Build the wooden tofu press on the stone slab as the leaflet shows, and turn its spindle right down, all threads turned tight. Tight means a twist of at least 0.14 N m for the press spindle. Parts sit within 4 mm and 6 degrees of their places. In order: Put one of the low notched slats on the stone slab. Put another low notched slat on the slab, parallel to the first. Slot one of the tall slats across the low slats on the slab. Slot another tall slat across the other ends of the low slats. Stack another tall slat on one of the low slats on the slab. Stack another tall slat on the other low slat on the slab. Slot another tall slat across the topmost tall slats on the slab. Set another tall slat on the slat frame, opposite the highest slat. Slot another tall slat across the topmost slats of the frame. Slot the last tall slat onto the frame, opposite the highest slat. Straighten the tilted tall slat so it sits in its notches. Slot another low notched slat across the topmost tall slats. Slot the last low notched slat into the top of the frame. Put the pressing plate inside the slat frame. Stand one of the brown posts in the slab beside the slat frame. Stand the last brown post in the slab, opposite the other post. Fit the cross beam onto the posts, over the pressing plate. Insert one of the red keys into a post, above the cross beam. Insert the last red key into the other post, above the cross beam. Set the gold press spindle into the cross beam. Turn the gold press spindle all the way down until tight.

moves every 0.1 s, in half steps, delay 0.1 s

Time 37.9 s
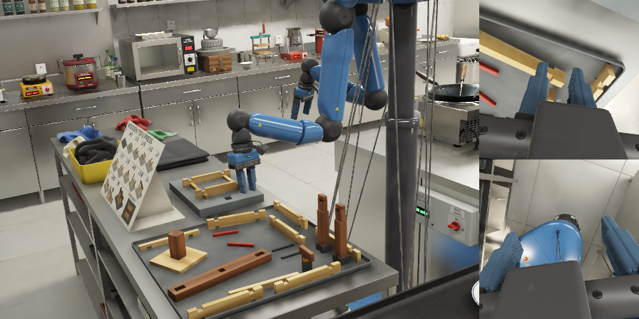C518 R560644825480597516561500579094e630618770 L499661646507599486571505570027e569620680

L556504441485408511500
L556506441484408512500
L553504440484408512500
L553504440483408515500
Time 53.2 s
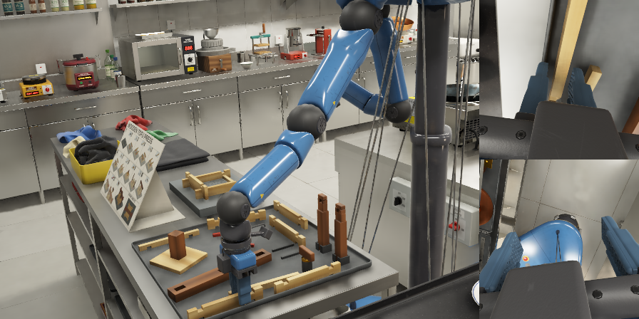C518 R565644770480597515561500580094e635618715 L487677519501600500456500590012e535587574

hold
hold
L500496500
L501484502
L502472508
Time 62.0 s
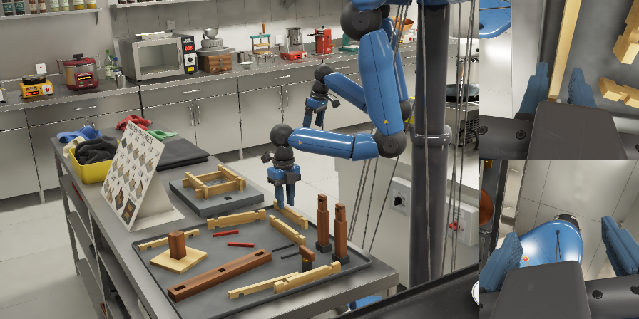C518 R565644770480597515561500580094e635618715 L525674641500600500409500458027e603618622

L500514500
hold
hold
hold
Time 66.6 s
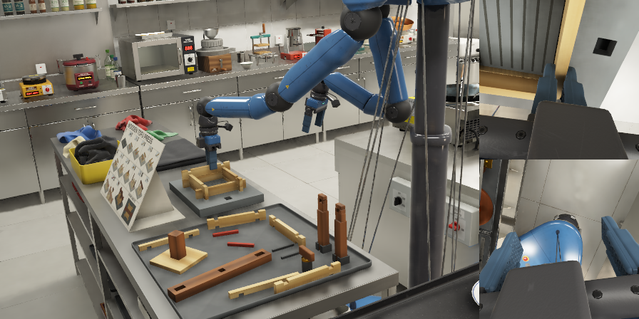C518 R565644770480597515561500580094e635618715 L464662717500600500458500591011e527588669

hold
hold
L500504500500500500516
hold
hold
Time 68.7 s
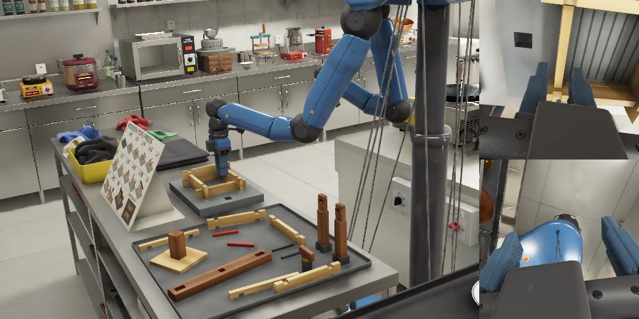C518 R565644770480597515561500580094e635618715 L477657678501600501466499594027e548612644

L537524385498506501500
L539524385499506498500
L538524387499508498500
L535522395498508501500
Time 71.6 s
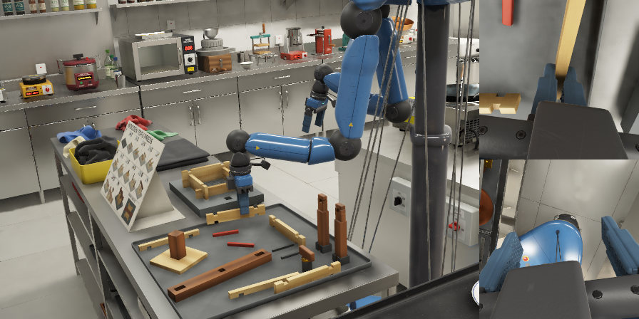C518 R565644770480597515561500580094e635618715 L491670636500600500474500597011e569620629

L482460575500492500500
L476460591500492500500
L472460601500490500500
L474462605502490499500
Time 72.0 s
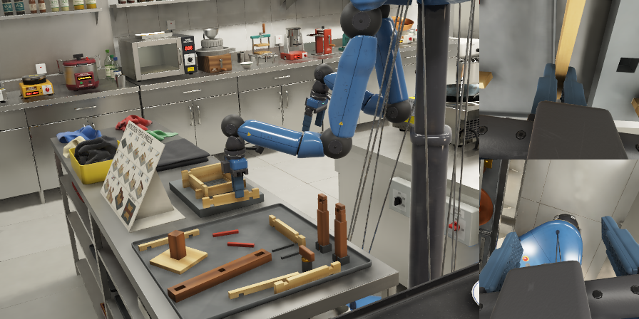C518 R565644770480597516561500580094e635618715 L486661654501600499469501595011e560618634

L475462607502490499500
L474468600503490501500
L476476591503490501500
L482488570
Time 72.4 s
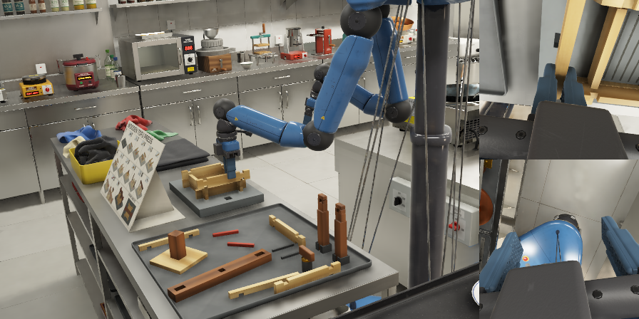C518 R565644770480597515561500580094e635618715 L481654677501600499461501592011e549613644

L488500550501496502500
L494512529
L498518514
L497512504
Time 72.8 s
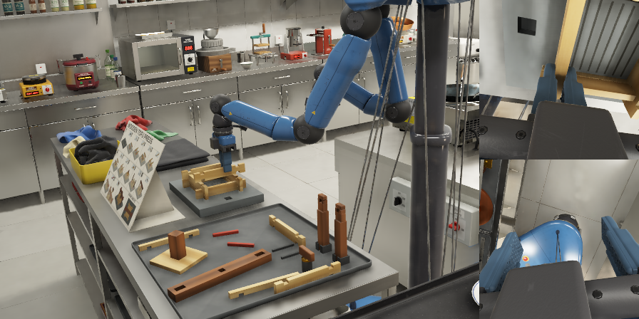C518 R565644770480597515561500580094e635618715 L478655687500600500458501591011e546611648

hold
hold
hold
L501502502500498500500
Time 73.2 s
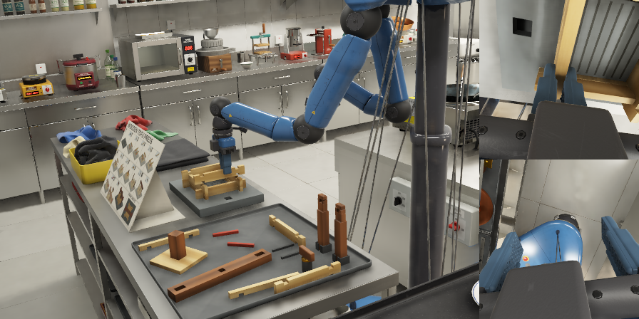C518 R565644770480597515561500580094e635618715 L478656687500600500459500591011e546611648

L503506501
L503510501
L500516500
L500516500
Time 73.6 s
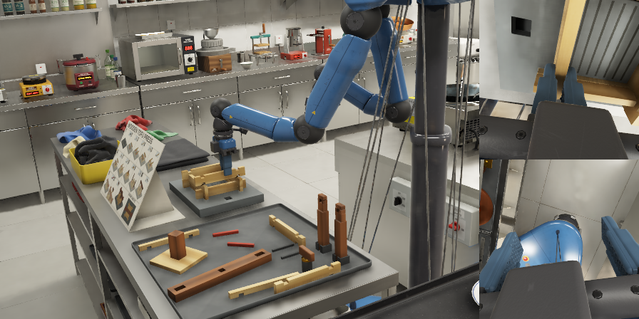C518 R565644770480597515561500580094e635618715 L478659687500600500458500591011e547611648

L500516500
L500514500
L500510500
L500506500
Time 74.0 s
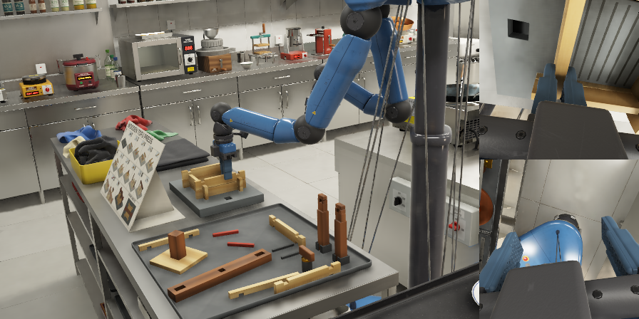C518 R565644770480597515561500580094e635618715 L478662687500600500458500591011e547611648

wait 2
L500504500500500500516
L500502500
L500488500
L500472500
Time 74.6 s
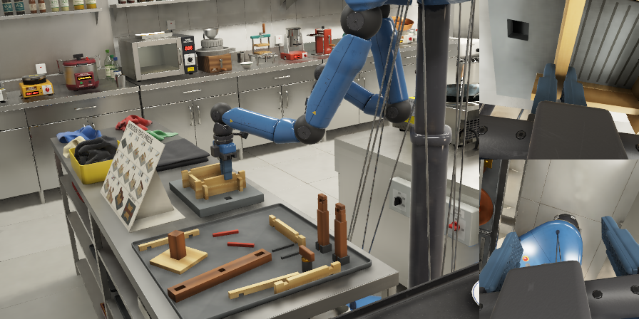C518 R565644770480597515561500580094e635618715 L478662687500600500458500591011e547611648

L500460496500498500500
L504456485500492500500
L511464466500480500500
L517478446500468500500
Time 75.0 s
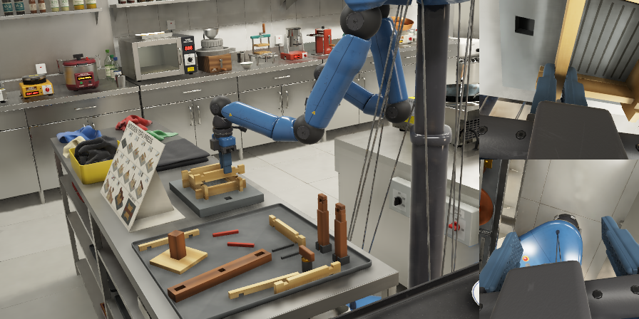C518 R565644770480597515561500580094e635618715 L479653685500600500453500588026e548612646

L523496421500452500500
L527508401500440500500
L531514388501434502500
L533514383501430502500
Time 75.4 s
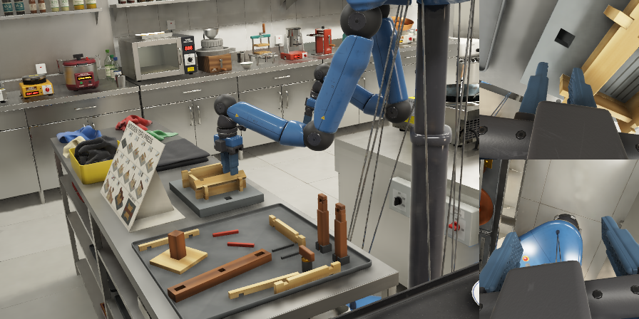C518 R565644770480597515561500580094e635618715 L484653666500600501423499564027e558617636

L535514382500430500500
L535514382499430498500
L535514382499428498500
L534514380499428498500
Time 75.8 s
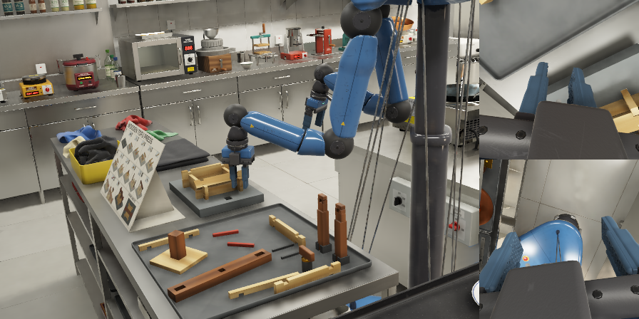C518 R565644770479597515561500580094e635618715 L492656640499600501401499515027e570620629

L532514381499430498500
L534512380499430498500
L534512380497430499500
L534512380497430499500
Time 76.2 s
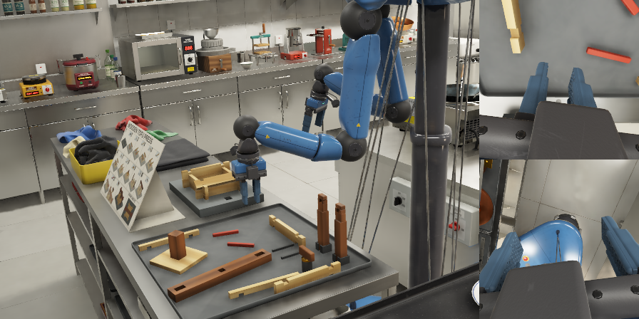C518 R565644770479597515561500580094e635618715 L499658614500600502408500461027e576620626

L534512380497430499500
L534512380497428499500
L534512380497428499500
L536512379499430498500
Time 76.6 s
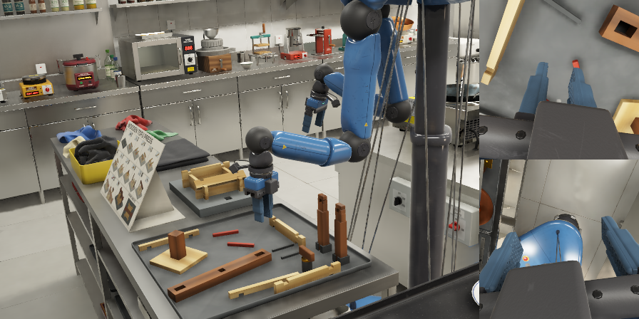C518 R565644770479597515561500580094e635618715 L507661587499600501441501419027e576620623

L535512377499430498500
L534510380497430499500
L534510380497430499500
L533510383497432499500
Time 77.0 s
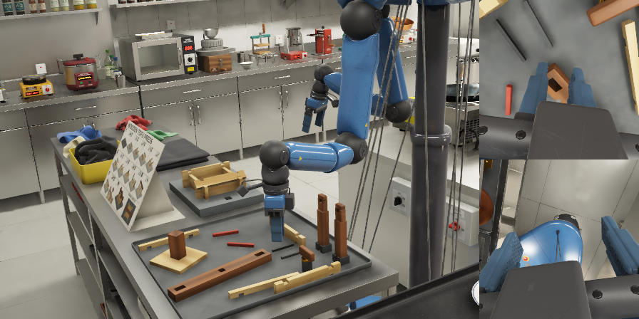C518 R565644770479597515561500580094e635618715 L515664561500600501492501400027e571619615

L530510395497438499500
L526508408497446499500
L520506429497460499500
L512502450497472499500
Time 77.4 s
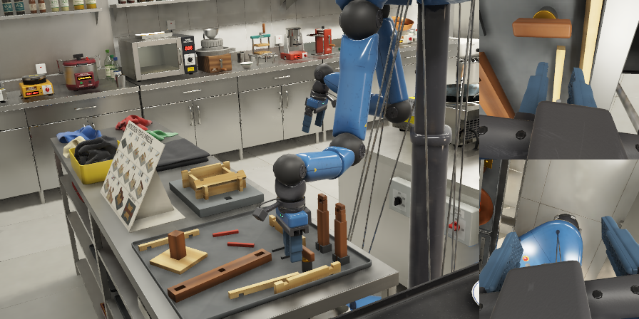C518 R565644770479597515561500580094e635618715 L522666540500600501536501407027e567616604

L505500473499486498500
hold
hold
L500500500498500501500
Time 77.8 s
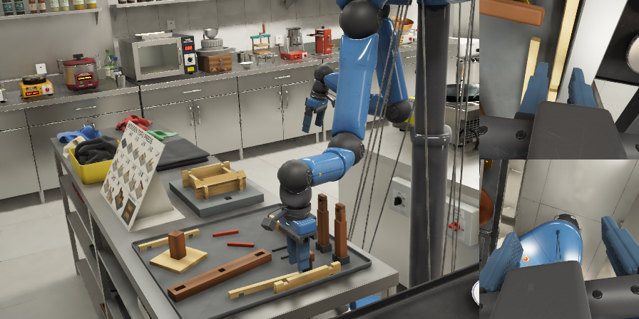C518 R565644770480597515561500580094e635618715 L523666535501600501544500410027e566615602

L500500500
L500500500
L500508500
L499518498
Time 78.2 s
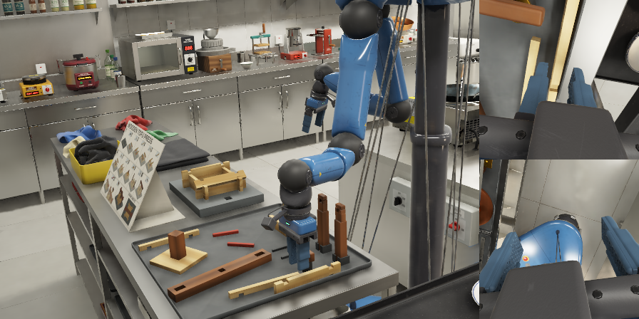C518 R565644770480597515561500580094e635618715 L523666535500600500544500410027e566616602

L499524498
L499528498
L500528500
L500526500
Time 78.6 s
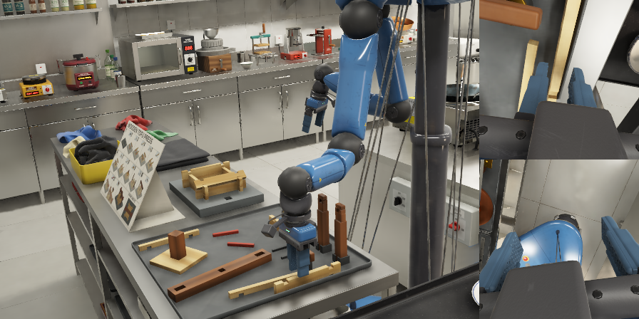C518 R565644770480597515561500580094e635618715 L523672535500600500544500410027e566616602

L500522500
L500516500500500500473
L500508500
hold
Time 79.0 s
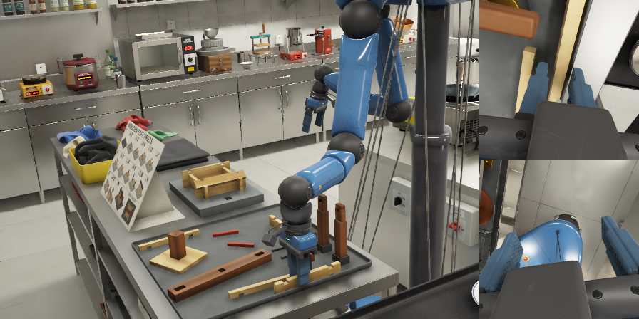C518 R565644770480597515561500580094e635618715 L523677535501600500544500410027e566615602

hold
hold
hold
L500498500
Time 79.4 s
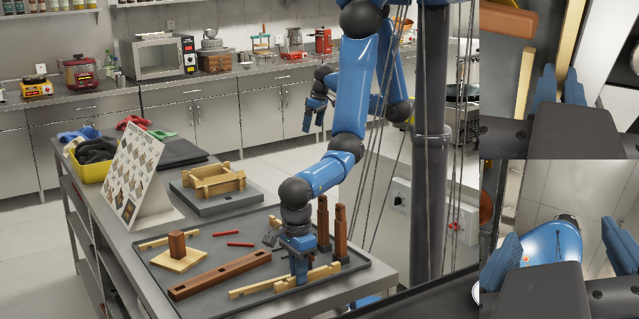C518 R565644770480597515561500580094e635618715 L523677535500600500544500410011e566615602

L500484500500502500500
L499466503498506501500
L497452508498512501500
L492442515496522502500
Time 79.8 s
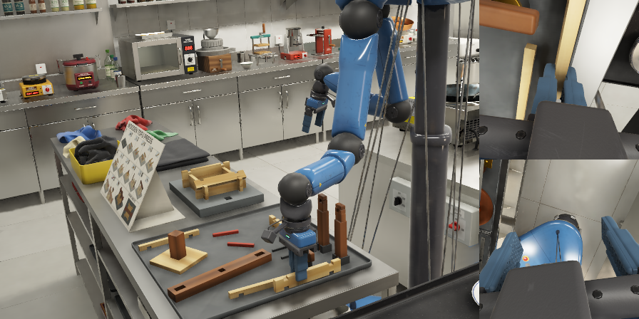C518 R565644770480597516561500580094e635618715 L523672535500600499541499409011e566616603

L487436528495534503500
L481436544495542503500
L475442565495546503500
L471450584495548503500
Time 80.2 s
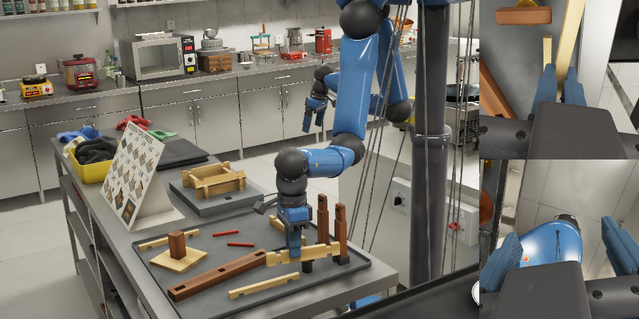C518 R565644770480597516561500580094e635618715 L519658543497600495515495401011e568618609

L466458602495546503500
L465468614495544503500
L465478623496540502500
L465486627498534501500
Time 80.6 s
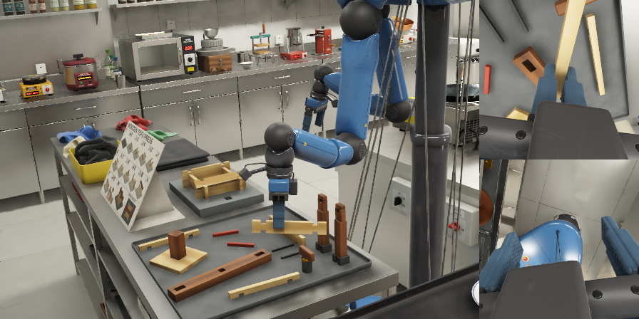C518 R565644770480597516561500580094e635618715 L512649565493599491481490402011e573620620

L466494629499530503500
L467498628501528502500
L467500628500528500500
L468502630500526500500
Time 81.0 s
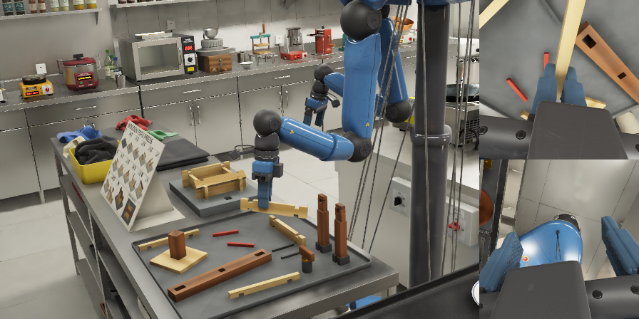C518 R565644770480597516561500580094e635618715 L504648593490599491459488409011e579621626

L469504632503524501500
L469506632502522499500
L468506630502522499500
L468506630502522499500
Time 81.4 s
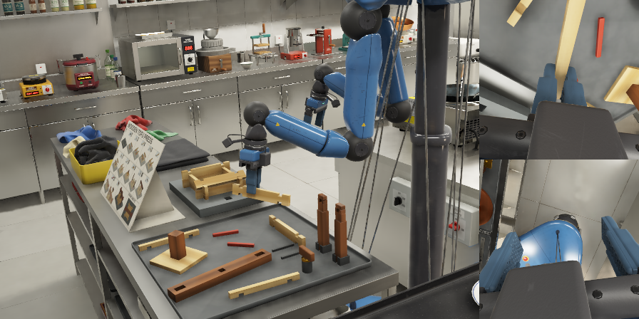C518 R565644770480597516561500580094e635618715 L498648622489599492444487418011e577621627

L469504632503522496500
L469504632503522496500
L470504633503520496500
L470504633503520496500
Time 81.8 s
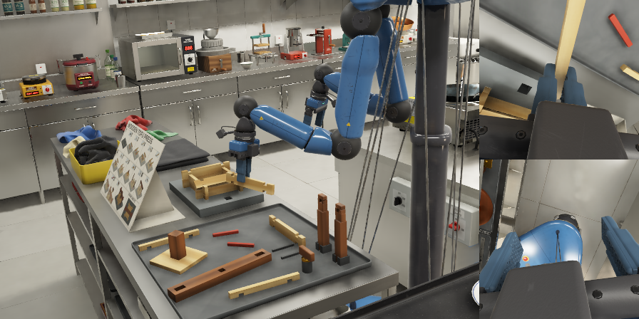C518 R565644770480597516561500580094e635618715 L491649650490599494430489429011e566619633

L472500633503522496500
L472498633504522494500
L472498633504522494500
L473496630504522494500
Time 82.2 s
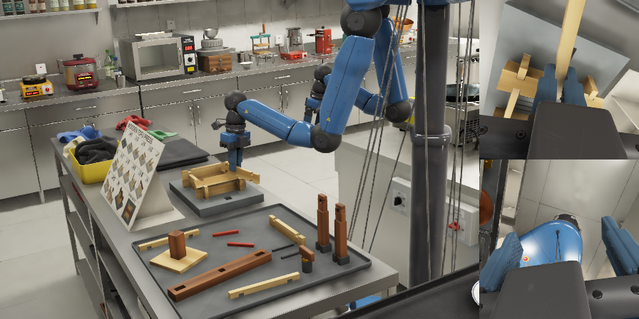C518 R565644770480597516561500580094e635618715 L485649679493600497419493441011e553614645

L476494622503520492500
L479494610503518492500
L482500588504514494500
L486508564503510496500
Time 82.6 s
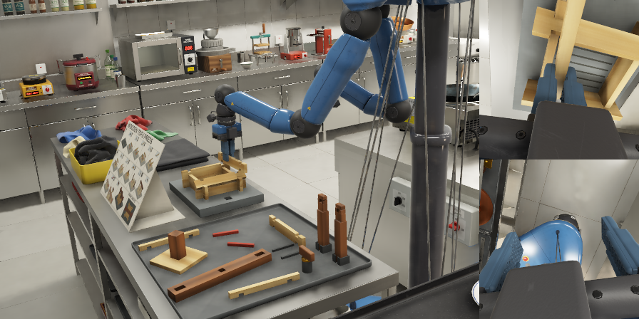C518 R565644770480597515561500580094e635618715 L479649704499600499411498454011e542605659

L492516539502506499500
L496520520502504499500
L499514507
hold
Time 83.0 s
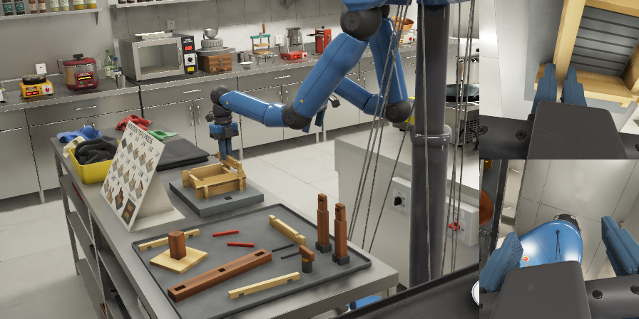C518 R565644770480597515561500580094e635618715 L478652712500600500409500458011e540602662

hold
L500502500
L498506501
L498512501
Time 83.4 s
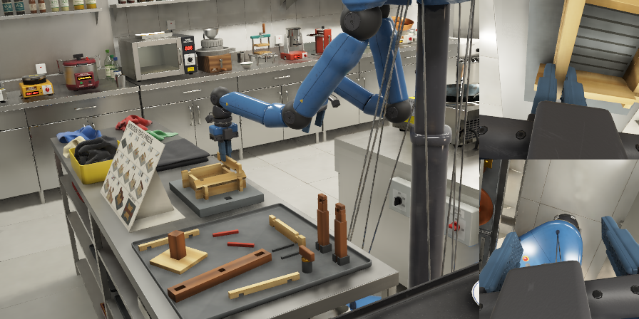C518 R565644770480597515561500580094e635618715 L478653712500600500409500458011e540602662

L500514500
L500516500
L500516500
L500512500
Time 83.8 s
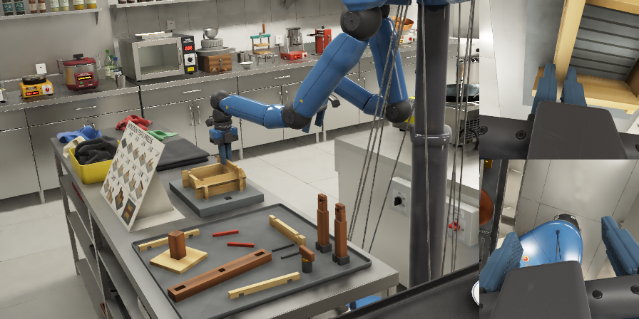C518 R565644770480597515561500580094e635618715 L477657712500600500409500458011e539602662

L502512499
L502512499503500501500
L501510497
hold
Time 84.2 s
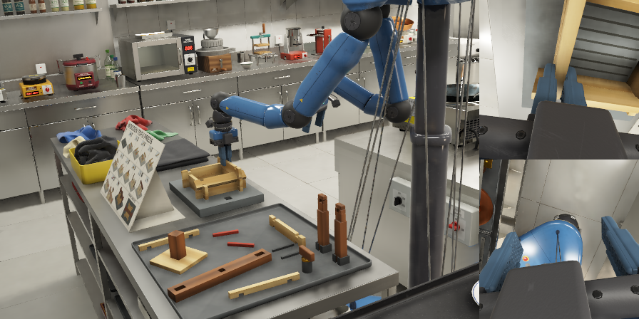C518 R565644770479597515561500580094e635618715 L478657712500600499409500458011e539602662

hold
L501508497503500501516
L500506496
L502496495
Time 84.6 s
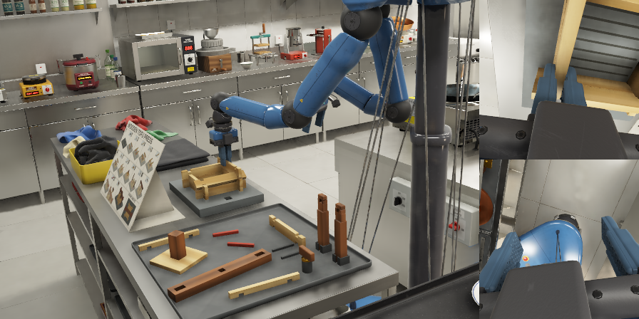C518 R565644770479597515561500580094e635618715 L478657712500600500409500458011e539602662

L504482489
L509470476
L517470461503502501500
L529478440504502503500
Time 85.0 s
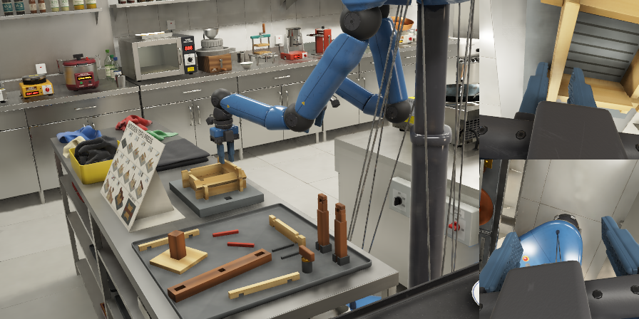C518 R565644770480597515560500580094e635618715 L479652707500600501409500459027e542605658

L539486418504502503500
L543494403
L546502395500502500500
L547510389500502500500
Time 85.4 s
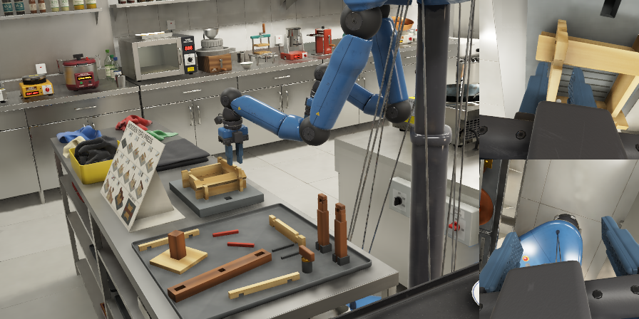C518 R565644770480597515561500580094e635618715 L489650687498600503408499460027e555615644

L547516389500502500500
L546520390
L546522390
L546524390
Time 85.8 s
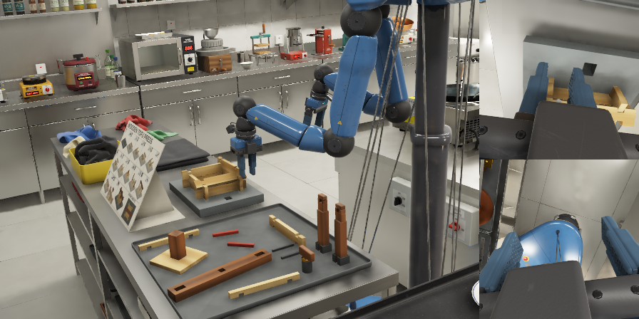C518 R565644770480597515561500580094e635618715 L499654663497600504408499461027e571620632

L545526388496498497500
L543526389
L543528389496498497500
L544528391
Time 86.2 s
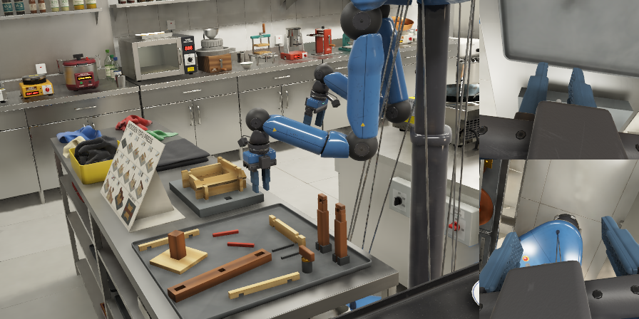C518 R565644770479597515561500580094e635618715 L509660638499600503409500459027e586621627

L541526395495496498500
L537522405
L533520416
L525516435497498499500
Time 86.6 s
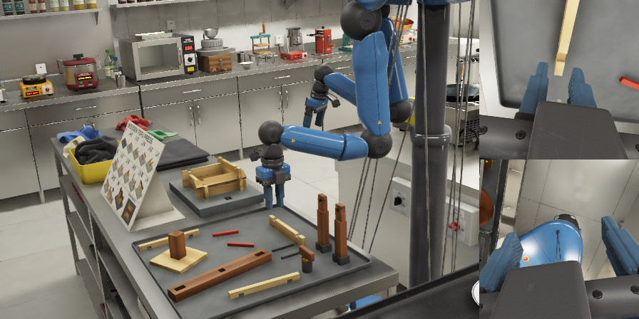C518 R565644770479597515561500580094e635618715 L517665618500600502409500458027e595620629

L516510455
L509506476
L503502492497500499500
hold
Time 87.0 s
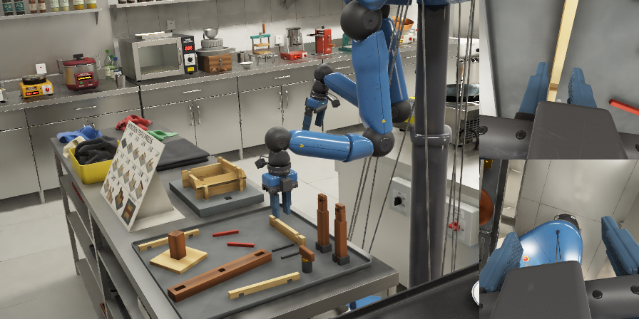C518 R565644770480597515561500580094e635618715 L519666612500600501410500457027e596620631

hold
L500514500
L500526500
L500534500
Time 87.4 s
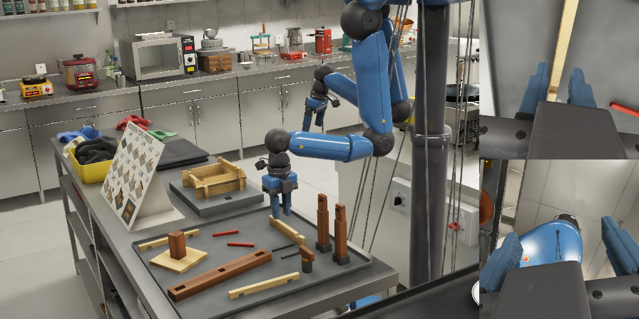C518 R565644770480597515561500580094e635618715 L519669612500600500410500457027e596620631

L500536500
L500532500
L500524500500500500473
L500514500
